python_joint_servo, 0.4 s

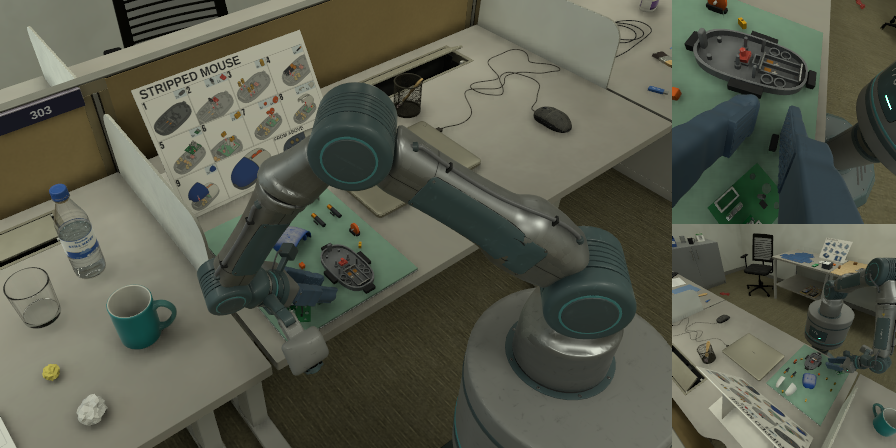R joints -47 49 102 -33 75 -22, 404 205 31, -2 -79 -62, -100 0 3, 24. Torso joints 84. Base. Camera -283 645 981, 60 -41 -69, -58 -81 -3
arm.servo_j([-0.814, 0.857, 1.782, -0.580, 1.306, -0.378])
arm.gripper.move(0.024)
torso.move(0.084)
base.move(0.000, 0.000, 0.000)

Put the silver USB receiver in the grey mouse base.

arm.servo_j([-0.810, 0.860, 1.776, -0.582, 1.308, -0.382])
arm.gripper.move(0.007)
